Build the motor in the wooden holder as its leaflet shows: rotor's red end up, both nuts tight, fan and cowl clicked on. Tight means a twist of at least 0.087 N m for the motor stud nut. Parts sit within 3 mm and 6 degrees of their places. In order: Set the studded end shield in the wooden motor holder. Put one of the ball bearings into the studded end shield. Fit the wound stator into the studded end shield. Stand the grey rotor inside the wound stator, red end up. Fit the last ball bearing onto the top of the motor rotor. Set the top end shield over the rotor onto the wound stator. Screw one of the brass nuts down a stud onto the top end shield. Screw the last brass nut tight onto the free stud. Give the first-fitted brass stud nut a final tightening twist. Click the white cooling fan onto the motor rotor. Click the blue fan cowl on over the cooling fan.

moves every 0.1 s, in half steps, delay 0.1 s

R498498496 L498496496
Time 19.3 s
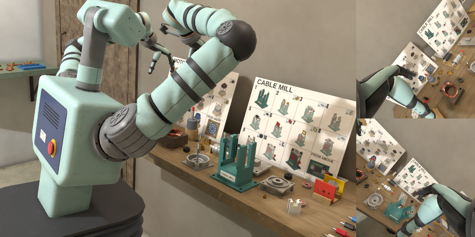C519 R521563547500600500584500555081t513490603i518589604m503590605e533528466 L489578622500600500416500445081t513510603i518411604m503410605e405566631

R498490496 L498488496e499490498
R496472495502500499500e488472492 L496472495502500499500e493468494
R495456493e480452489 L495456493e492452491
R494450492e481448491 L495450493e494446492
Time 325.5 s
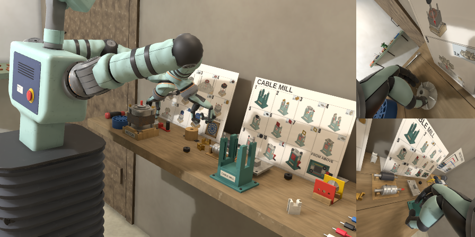C519 R529617585499600500598501479009t514524591i514555592m505536562e508542521 L478646691500600501570501429035t513484604i518437605m504437605e428569673

L496512500
L496506500
hold
hold
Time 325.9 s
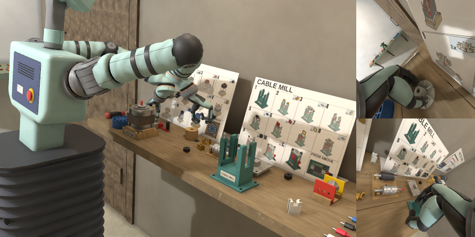C519 R529617584500600500598501479009t514524591i514555592m505536562e508542521 L478649691500600501570501429035t513484604i518437605m504437605e429571673

hold
hold
L496496500
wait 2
Lt500497500i500502500m500503500
Lt500495500i500505500m500505500
Lm500505500
Lt500496500i500505500m500505500
Lt500497500i500505500m500505500
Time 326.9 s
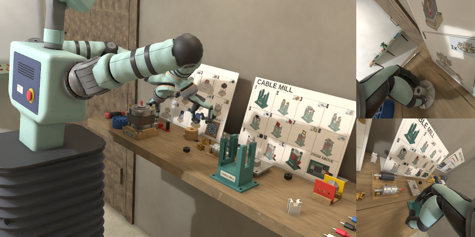C519 R529617584499600500598501479009t514524591i514555592m505536562e508542521 L478649691500600501570501429027t513481604i518441605m504441605e429571673

Lt500497500i500505500m500505500
Lt500497500i500505500m500505500
Lt500496500i500505500m500505500
Li500505500m500505500
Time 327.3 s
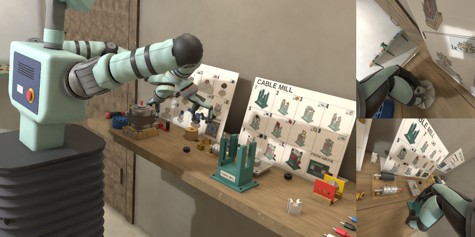C519 R529617585500600500598501479009t514524591i514555592m505536562e508542521 L478649691500600501570501429018t513477604i518446605m504446605e429571673

Lt500499500i500505500m500503500
Li500502500m500501500
Lt500495499i500502499m500502499
Lt500490497i500504498m500503498
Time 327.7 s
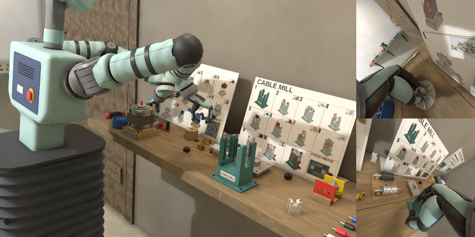C519 R529617584500600500598501479009t514524591i514555592m505536562e508542521 L478649691500600501570501429015t513477605i518450606m504449606e429571673

Lt500491498
Lt500491498
Lt500492498m500504499
L496494500
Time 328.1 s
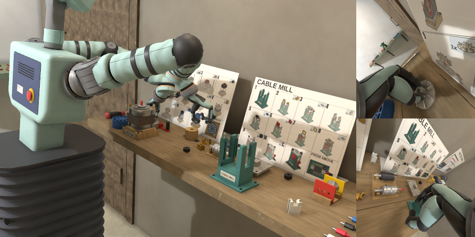C519 R529617585499600500598501479009t514524591i514555592m505536562e508542521 L478649691500600501570501429013t513475604i518451605m503449605e429571673

L496484500
L496468500
L495444493498502501500e491464508
L494420485498506501500e486448513
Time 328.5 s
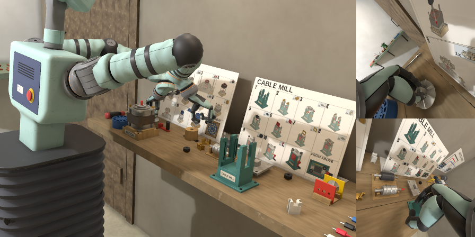C519 R529617585499600500598501479009t514524591i514555592m505536562e508542521 L478644691500600501570501428013t513475604i518451605m503449606e428568674

L489408470500512500500t500491498i499505498e487430505
L487406453500516500500t500490497i499506498m500505498e486422497
L483410440500522500500t500489497
L481418430500526500500i500506498
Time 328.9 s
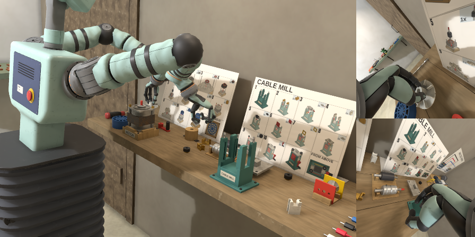C519 R529617585499600500598501479009t514524591i514555592m505536562e508542521 L476625683501600501562500422012t513475604i517451605m503450606e424553676

L482426421499528503500m501505498
L479434415499530503500
L477444410498532501500
L477456410498532501500
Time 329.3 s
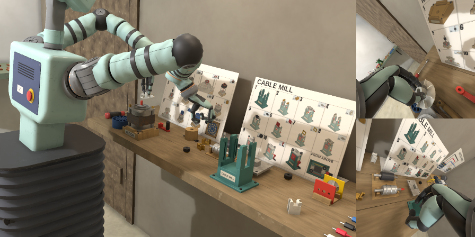C519 R529617584499600500598501479009t514524591i514555592m505536562e508542521 L472610665501600501543500410012t513475604i518451605m503449606e421538672

L480476422499526503500
L485494439499520503500
L492510466498512501500
L495518489
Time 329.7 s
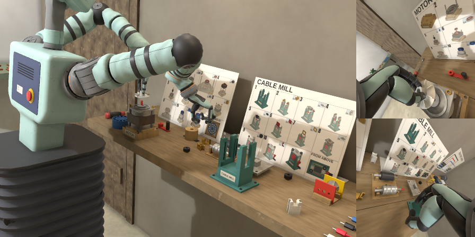C519 R529617584500600500598501479009t514524591i514555592m505536562e508542521 L469606650500600501526501403012t513475604i518451605m504449606e421532667

L496512500
hold
hold
hold
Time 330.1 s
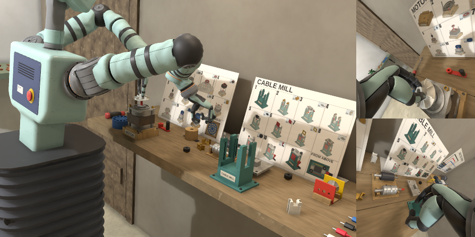C519 R529617585499600500598501479009t514524591i514555592m505536562e508542521 L469609650500600500525500403012t513475604i518451605m504449606e422533667

L499498498501502502500
L499500498502502504500
L498500501502500504500
L498500501500500504500
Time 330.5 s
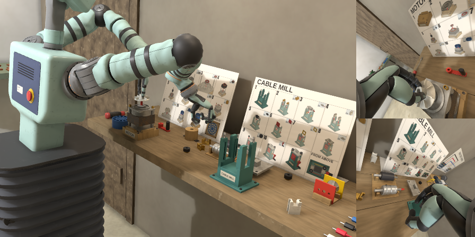C519 R529617584500600500598501479009t514524591i514555592m505536562e508542521 L469609649498600501524501403012t513475604i518451605m504449606e422533666

L497504499
L497510499
L496512500e508516503
L496510500e506514504
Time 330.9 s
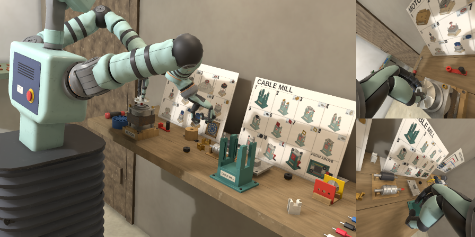C519 R529617584500600500598501479009t514524591i514555592m505536562e508542521 L469611649496600501524501403012t513475604i518451605m504449606e423534665

Le504508500
L498500501
hold
hold
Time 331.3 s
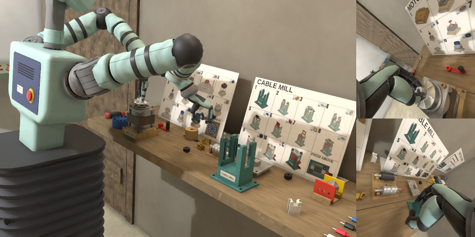C519 R529617585500600500598501479009t514524591i514555592m505536562e508542521 L469612649496600500524501403012t513475604i518451605m504449606e424536666

L496502500t501487496i499507498m500506497
L496508500t501485495i499509497m500507497
L497512499t501484495
L497516499t500489497i500506498m501506497
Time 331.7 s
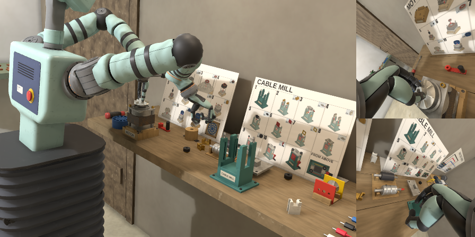C519 R529617585500600500598501479009t514524591i514555592m505536562e508542521 L469614649496600500524501403011t513474604i517451605m503450606e424537666

L497516499
L496516500i500507498
L496520502t501487496
L498522501t501485496i499509497
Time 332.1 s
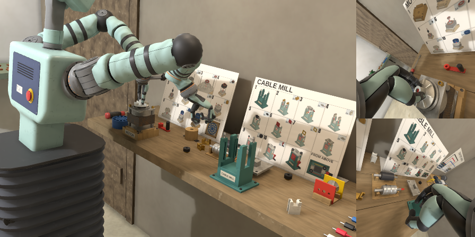C519 R528617584500600500598500479009t514524591i514555592m505536562e508542521 L469616649497600501524501403011t513475604i518452605m504450604e425539666

L498520501t501484495i499509496m500506499
hold
hold
L498510501
L497504499500500500500
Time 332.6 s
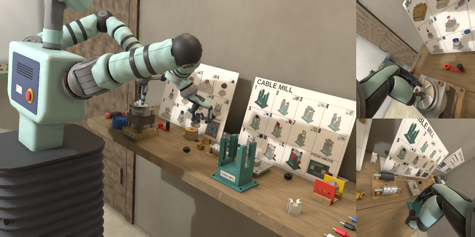C519 R528617584500600500598500479009t514524591i514555592m505536562e508542521 L469617649496600501524502403011t513475604i518452604m504450603e425539666

L497496499
L496490500
hold
Lt501487496i499507498m500506498
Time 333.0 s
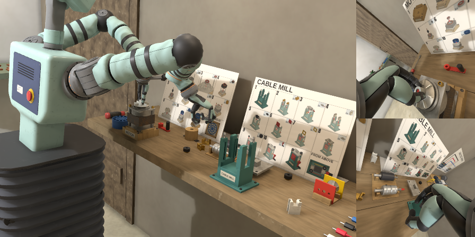C519 R529617585499600500598501479009t514524591i514555592m505536562e508542521 L469616649496600501524502403011t513475604i518452604m504450605e425538666

L497494499t501485495i499508497
Lt501484495i499509497m500507497
hold
Lt501488497i500507498m501505498
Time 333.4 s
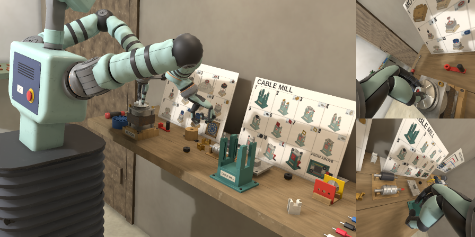C519 R529617585500600500598500479009t514524591i514555592m505536562e508542521 L469616649496600501524502403011t513474604i517451605m503450605e425538666

Lt500496499i500502499m500502499
Lt500501500i500499500m500499500
Lt500501500i500499500m500498500
Lt500502500i500498500m500498500
Lt500502500i500498500m500498500
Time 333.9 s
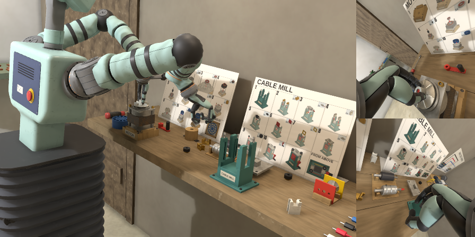C519 R529617584500600500598501479009t514524591i514555592m505536562e508542521 L469616649496600501524502403015t514476605i517450605m503448605e425538666

Lt500505500i500492500m500493500
Lt499507500i500489500m500491500
Lt499505500i500491500
hold
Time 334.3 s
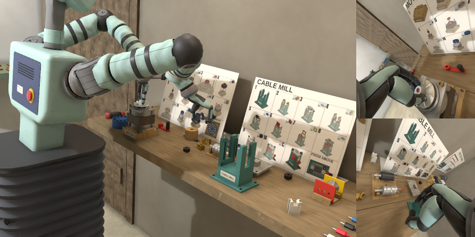C519 R529617584500600500598501479009t514524591i514555592m505536562e508542521 L469615649496600501524502403025t513480605i518443605m503442605e425538666

Li500499500
hold
L496496502
L496486502
L497478499
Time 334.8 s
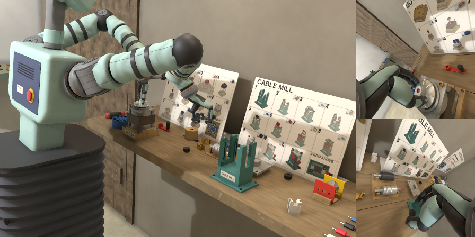C519 R529617585499600500598501479009t514524591i514555592m505536562e508542521 L469615649496600501524502403032t513483605i518438605m503438605e425538666

L497474499
L496474500
hold
L498494501
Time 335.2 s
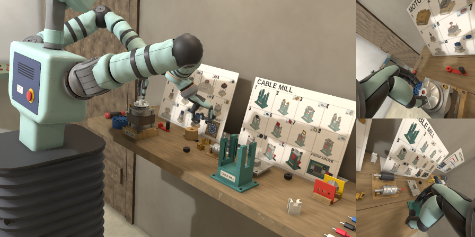C519 R529617584500600500598501479009t514524591i514555592m505536562e508542521 L469610649497600501524502403032t513483605i518438605m503438605e423535665

hold
hold
L496498500
hold
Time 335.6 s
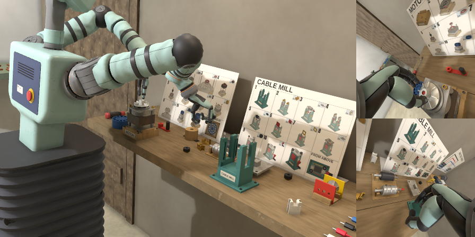C519 R529617585499600500598501479009t514524591i514555592m505536562e508542521 L469610649496600501524502403032t513483605i518438605m503438605e423534665

L494492502t500505500i500495500m500495500
L493482503500504500500t500510500i500489500m500490500
L481480512500516500500t500515500i500485500m500485500
L464484528499532498500t500518500i500483500m500483500e458482544
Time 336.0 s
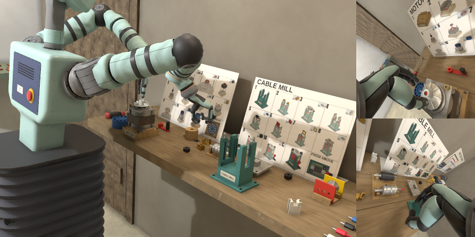C519 R529617584499600500598501479009t514524591i514555592m505536562e508542521 L468608650496600501521502402045t513489605i518431606m503432606e422533666

L449498543499548498500t500519499i500485500m500482500e439488567
L436520553499560498500i500490499m500487499
L434542554499562498500i500493498
L439556550499558498500i500496499
